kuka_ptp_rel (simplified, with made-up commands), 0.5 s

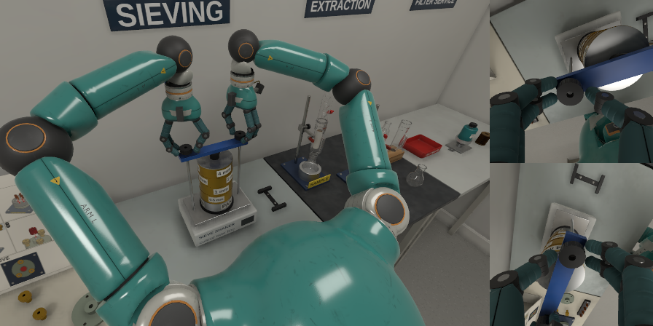R joints 148 58 -79 91 -57 104 49, 456 -84 329, 0 2 -100, -93 -36 -1, 35, tips 0 -27 145, 12 25 146, -12 25 146. L joints 155 57 -88 90 -53 100 -45, 454 73 328, 0 0 -100, -39 -92 0, 35, tips 0 26 145, 12 -26 147, -12 -25 147. Torso joints 361. Base. Camera -99 218 729, 67 -39 -63, -48 -88 4

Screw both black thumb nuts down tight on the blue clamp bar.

R: PTP_REL {A1 -5.15, A2 -1.58, A3 8.33, A4 -0.21, A5 -3.20, A6 4.59, A7 -60.02}
L: PTP_REL {A1 7.62, A2 -0.57, A3 -11.81, A4 -0.57, A5 5.36, A6 -5.14, A7 58.31}
L: GRIP(35.0)
